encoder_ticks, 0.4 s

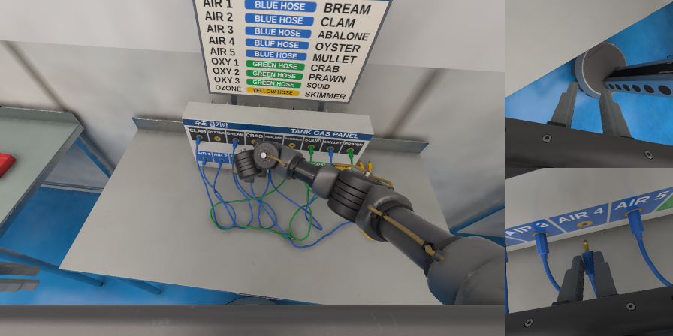R joints 49 -1 -70 59 -42 -64 113, 612 2 79, 49 -5 -87, -12 -99 -1, 14. L joints 50 106 -91 118 -39 23 53, 221 490 235, 9 -54 -84, -75 -59 30, 30. Torso joints 925. Base. Head 0 54. Camera 123 0 790, 58 0 -81, 0 -100 0
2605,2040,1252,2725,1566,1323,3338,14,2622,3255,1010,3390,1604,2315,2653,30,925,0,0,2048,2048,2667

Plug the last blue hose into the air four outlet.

2611,2037,1247,2694,1580,1349,3322,0,2622,3255,1010,3390,1604,2314,2653,30,925,0,0,2048,2046,2669
